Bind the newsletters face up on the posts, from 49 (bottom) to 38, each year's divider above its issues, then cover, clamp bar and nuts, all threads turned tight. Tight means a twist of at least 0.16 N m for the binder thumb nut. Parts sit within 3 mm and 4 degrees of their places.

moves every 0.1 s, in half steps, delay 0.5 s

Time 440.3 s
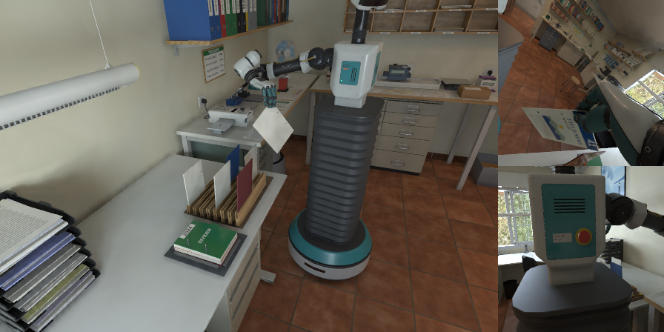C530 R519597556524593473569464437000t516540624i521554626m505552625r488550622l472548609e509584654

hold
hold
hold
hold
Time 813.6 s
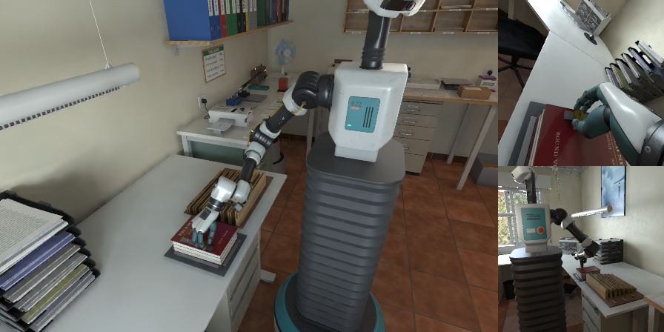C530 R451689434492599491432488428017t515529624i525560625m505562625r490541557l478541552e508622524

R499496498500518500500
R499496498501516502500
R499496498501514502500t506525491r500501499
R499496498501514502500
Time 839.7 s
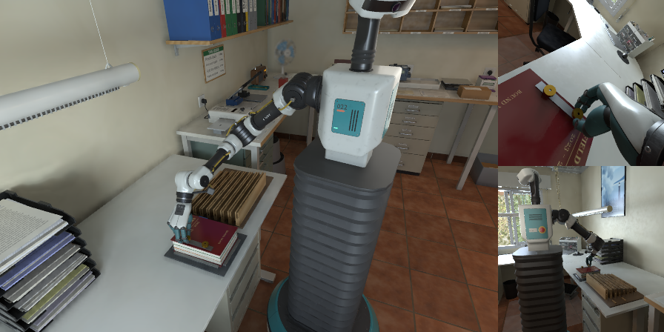C530 R431688442500600500471500404017t514531624i524564625m506563624r490543556l478542551e490615521

R503498498501608502500
R502496496501616502500
R502496496501616502500
R502496496503616501500
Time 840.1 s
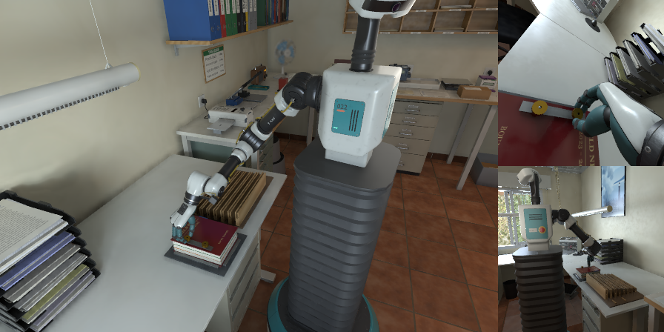C530 R432688442501600500428501431017t514531624i524564625m506563624r490543556l478542551e499624520

R502496496503616501500
R502496496503616501500
R501496497503616501500
R500496496502616499500
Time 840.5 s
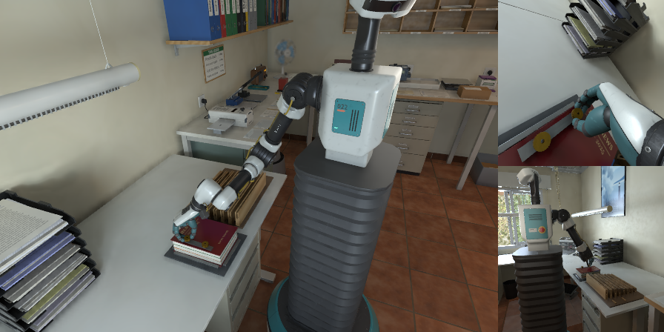C530 R432688442501600499400501495017t515531624i524564625m506563624r490543556l478542551e510636505

R501496497502612499500
R501496497502594499500
R502494499502568499500
R502494499502538499500
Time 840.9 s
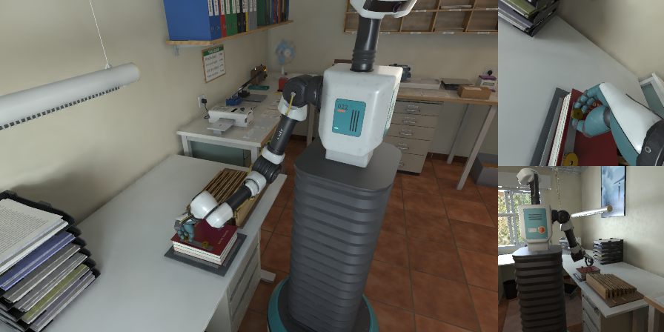C530 R432688442500600499424500566017t515531625i524564625m506562624r490543556l478542551e510639482

Rt505520493
hold
hold
R502496499t503511497i498493498m500496499
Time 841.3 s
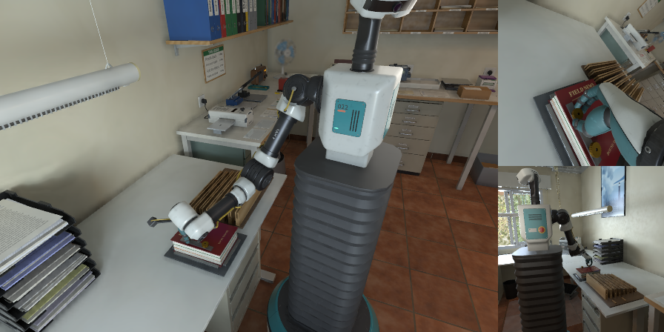C530 R432688441500600500487500599017t514531625i524564625m506563624r490543556l478542551e500632464

R502496499500498500500t500501500i500499500m500499500
R502496499500492500500t500498500i500502500m500502500
R503498501500484500500t500496500i500504500m500504500
R503498501500470500500t500493500i500506500m500506500r500499502l500499501
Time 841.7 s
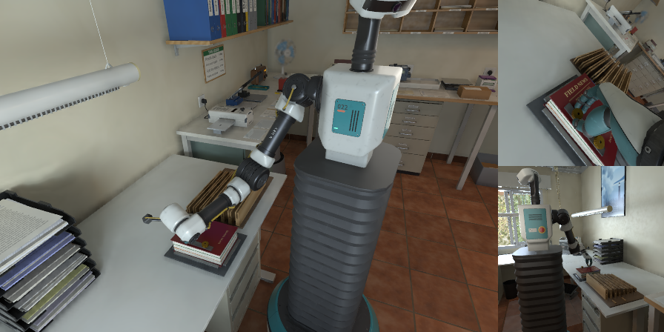C530 R432688441500600500504500600017t515531624i524564625m506563624r490543556l478542551e497629461

R503498501500452500500m500507500r500498504l500499504
R502496503500426500500t500497500i500501500m500503500l501498506
R502498503500404500500r500499506
R502496503500392500500l500500502
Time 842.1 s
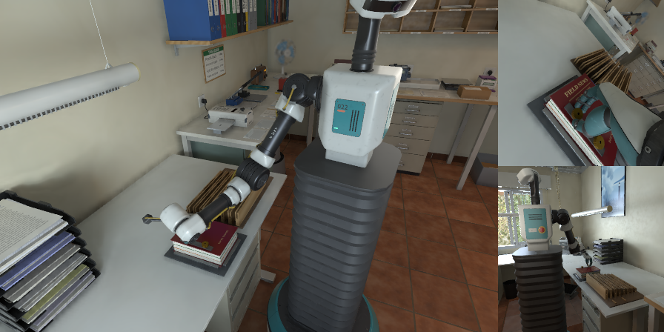C530 R432688441500600500502500600020t515529625i524566626m506564625r490543556l478542551e498630461

R502496503498390501500r500500504l500500502
R501496502498390501500
R501498502498388501500r500500502l501499503
R500496500498390501500l500500502
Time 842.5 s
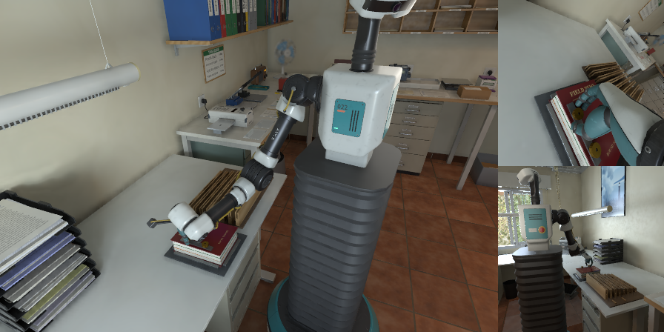C530 R432688441500600500471500596033t515523625i524571626m506571625r490541559l478540554e503634467

R500496500500388500500r500499501l500500501
R501496497500390500500
R501498497497390499500r500500501
R501498497497396499500
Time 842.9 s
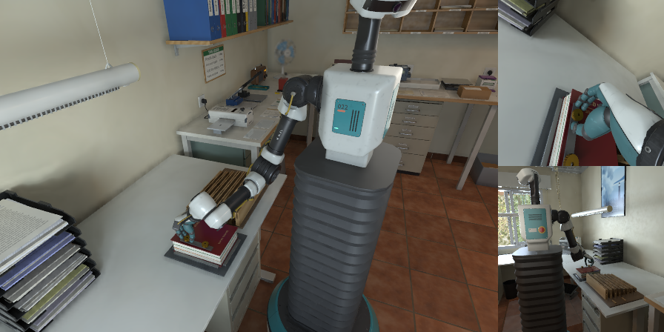C530 R432688442501600500414500551032t515523625i524570626m506570625r490541564l478539558e511639486

R501496497497404499500
R501496497497412499500
R500496500499418498500
R500496500499424498500
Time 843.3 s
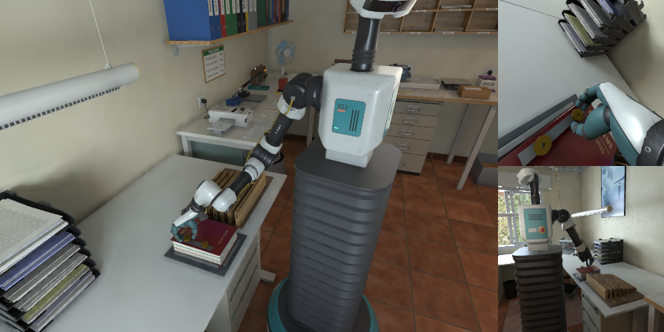C530 R432688442500600501402500479032t515523625i524570626m506570625r490540566l478539559e508634508

R500496500499428498500
R499496498499428498500
R499496498501426497500
R501496497501422497500
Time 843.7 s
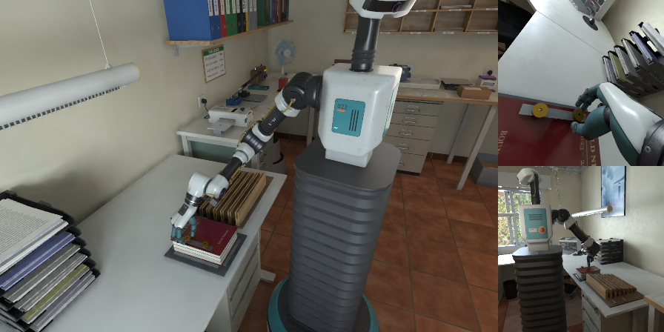C530 R432688442499600501436500423032t515523625i524570626m506570625r490540566l478539559e498623520

R501496497501414497500
R502494496499404498500
R502494499499396498500
R503496498501390497500
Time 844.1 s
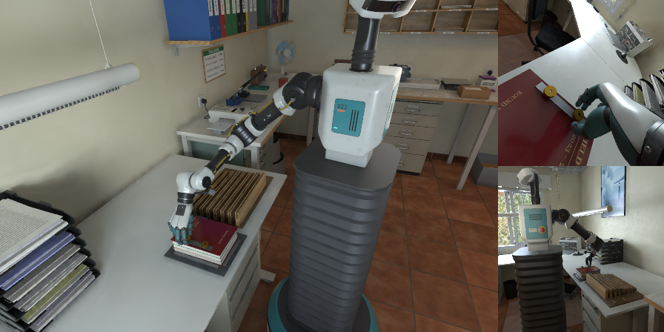C530 R432688442499600501482500402032t515523625i524570626m506570625r490540566l478539559e489615520

R503496498502388499500
R507494496502396499500
R508492498503418498500
R507492500503446498500
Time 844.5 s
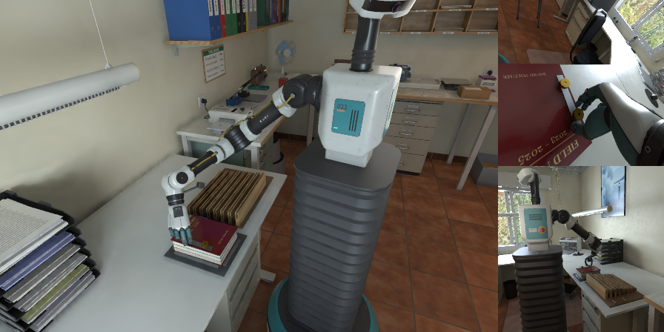C530 R431688442499600501537501407032t515523625i524570626m506570625r490540566l478539559e483617506

hold
R505494504502492499500
hold
hold
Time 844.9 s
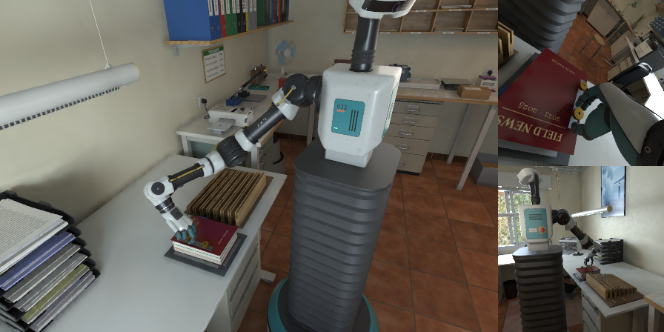C530 R431688442499600499590501456032t515523625i524570626m506570625r490540566l478539559e478617479

hold
hold
hold
R506494503
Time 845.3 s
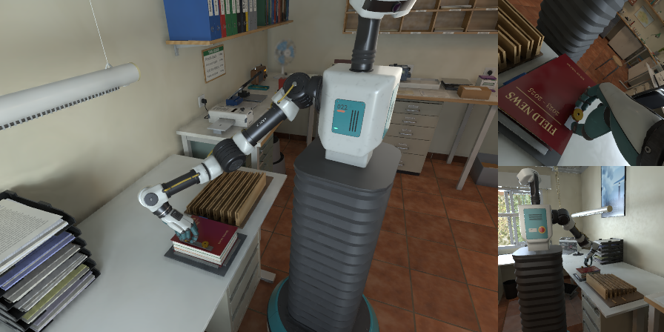C530 R432688441500600500598500478032t515523625i524570626m506570625r490540566l478539559e477613468

hold
hold
hold
Rt500505500i499496500m500497501
Rt500506500i499494500m500496501
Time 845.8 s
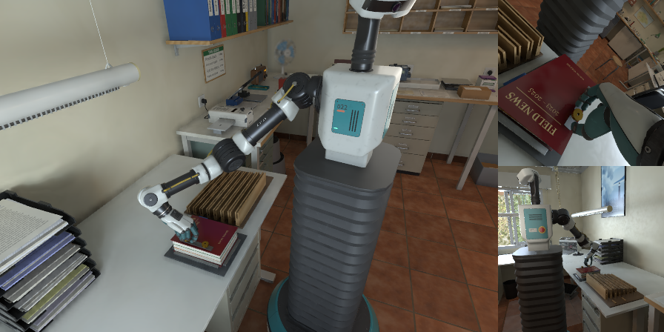C530 R432688441500600500598500478032t515523625i524570626m506570625r490540566l478539559e477613467

Rt500506500m500495500
Rt500501500i500494500m500494500
R504496500500502500500i500494500m500494500
R504496500500504500500i500499500m500494500
R504496500501510502500t501506499i500497499m500498499
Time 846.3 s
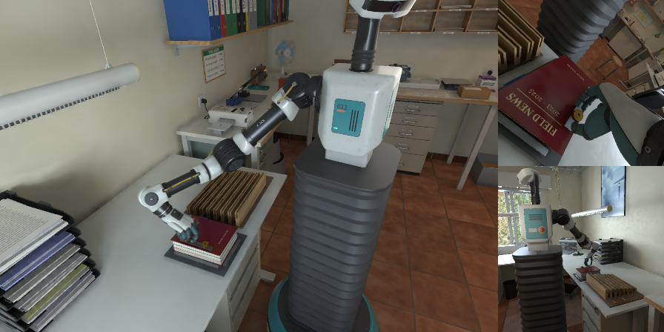C530 R432688442500600500598500478030t515524625i524569626m506570625r490540566l478539559e477614468

R503496501501520502500t501515496i499494498m500496497r500500498l501500498
R504496502500538500500t502521494i499490497m500493496r500500497
R503496501498556501500t502517495i499492497m500493497l501500497
R503496501498580501500t502517495i498491497r500500497
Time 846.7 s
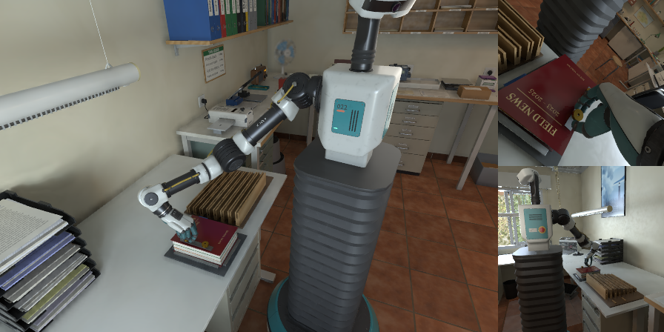C530 R432688442500600500598500478021t515527625i524563626m506563626r490540566l478539559e477614468

R503496501499600503500t503519494i498490497m499492497r500500497l501500498
R504494502498610501500t503521493i498489496m499491496r500500497l500500498
R503494501497610499500i498488496m499490496r500500497l500500498
R503496501497602499500t504521493r500500497l500500498
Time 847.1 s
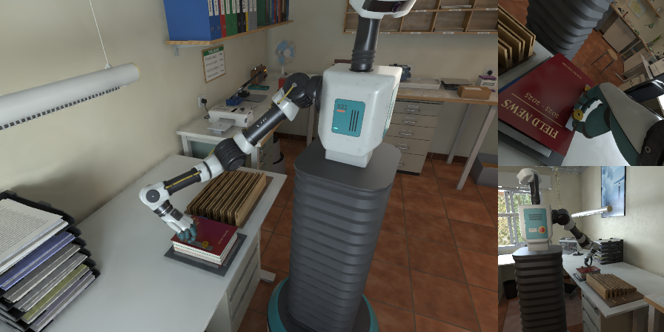C530 R432688442500600501594500465018t514529624i524562626m507562625r490540565l479539558e477615473

R502496499498590501500t505521493l500501498
R502496499499584503500r500501498l500501498
R502496499499580503500
R503496498498576501500
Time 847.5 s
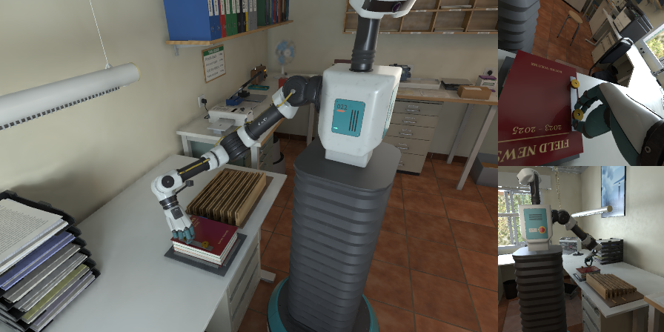C530 R432688442499600501556502417017t514530624i525562625m506562625r490540561l479539555e481618499

R503496498498576501500r499501499l500501499
R502494499499576503500
R502494499501576502500
R502496499501582502500t505521493r500501499l500501499
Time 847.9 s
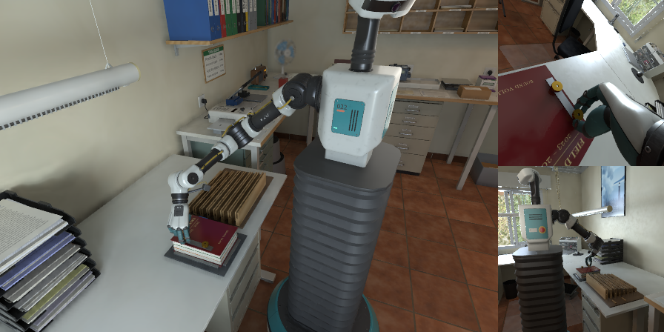C530 R432688442500600501496501400017t514530624i525561625m506562625r491540558l479540553e486615517

R502496499501596502500
R502496499501606502500
R502496499501612502500
R502494499503612501500
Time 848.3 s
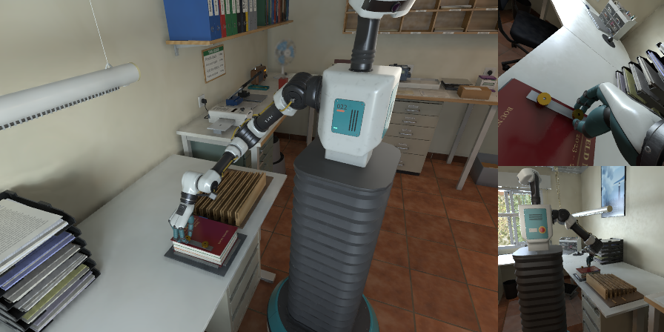C530 R432688442501600500447500415017t514530624i525562625m506562625r490542557l478541551e495619521

R502496499503614501500
R502496499503612501500
R502494499503612501500
R502494499504612500500
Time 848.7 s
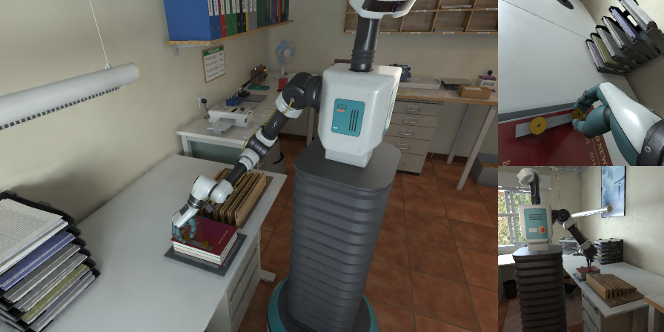C530 R432688442501600499408501462017t514530624i525562625m506562625r490542556l478542551e506631514

R502494499504614500500
R502494499503614501500
R502494499502612499500
R503494501502602499500
